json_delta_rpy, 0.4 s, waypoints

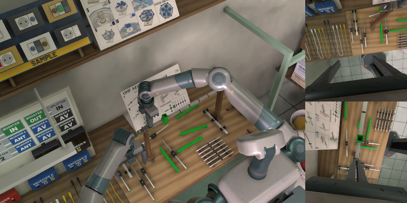R 636 137 319, -1 0 -100, -100 0 1, 5. L 433 360 368, 0 0 -100, 0 -100 0, 128. Base. Camera -242 569 1666, 57 -30 -77, -53 -85 -6

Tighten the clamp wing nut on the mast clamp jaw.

{"right": {"position": {"x": -0.1, "y": 0.1, "z": 4.3}, "rotation": {"roll": -0.4, "pitch": 0.2, "yaw": 23.2}, "grip": 0.29}, "left": {"position": {"x": 0.0, "y": -0.3, "z": 0.0}, "rotation": {"roll": 0.1, "pitch": -0.1, "yaw": 0.1}}, "base": {"forward": -0.3, "left": -0.1, "turn_left": 0.0}}
